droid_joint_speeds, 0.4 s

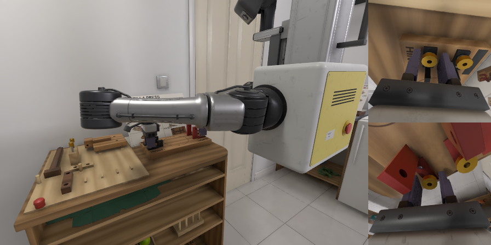R joints 91 12 -98 95 -90 83 -161, 481 37 64, 0 0 -100, 90 -43 0, 35. L joints 96 64 -104 109 89 -80 -50, 484 353 64, 0 0 -100, 100 -9 1, 35. Torso joints 270. Base. Camera -252 589 367, 83 -49 -26, -51 -86 -2

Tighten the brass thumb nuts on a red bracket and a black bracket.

[0.00, 0.00, 0.00, 0.00, -0.01, 0.00, 0.00, 0.63, -0.01, 0.00, 0.01, 0.00, -0.02, 0.00, 2.12, 0.63, 0.003, 0.000, 0.000, 0.000]
